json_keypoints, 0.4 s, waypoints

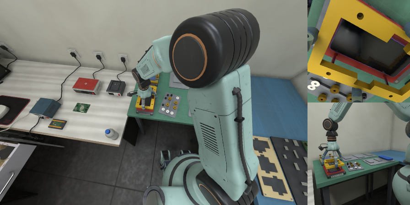R 398 263 895, 1 0 -100, 99 -15 1, 125, tips 0 -65 150, 66 33 148, -65 33 148. Base. Camera 39 210 1503, 49 0 -87, -1 -100 0
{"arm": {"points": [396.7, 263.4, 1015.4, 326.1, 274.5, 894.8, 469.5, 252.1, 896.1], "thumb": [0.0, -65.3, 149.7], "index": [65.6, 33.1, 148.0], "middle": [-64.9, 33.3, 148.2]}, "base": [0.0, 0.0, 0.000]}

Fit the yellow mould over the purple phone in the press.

{"arm": {"points": [395.7, 264.4, 1011.4, 333.6, 273.3, 890.2, 462.2, 253.2, 892.7], "thumb": [0.0, -61.3, 149.6], "index": [46.5, 28.8, 151.1], "middle": [-45.0, 29.0, 151.2]}}
